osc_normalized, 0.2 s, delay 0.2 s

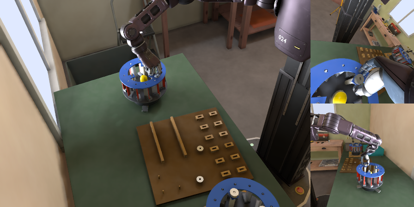R 479 -351 1033, 6 -13 -99, -45 88 -14, 34, tips 12 16 105, 20 62 106, 6 63 106, -8 34 55, -18 33 50. Base. Camera 890 503 1853, -29 -62 -73, -86 51 -9

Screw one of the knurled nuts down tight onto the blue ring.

[0.000, 0.000, 0.000, 0.000, 0.000, 0.000, 0.57, 0.000, 0.019, 0.000, -0.003, -0.027, 0.000, 0.000, -0.023, 0.001, 0.000, 0.000, 0.000, 0.000, 0.000, 0.000, 0.000, 0.000, 0.000]
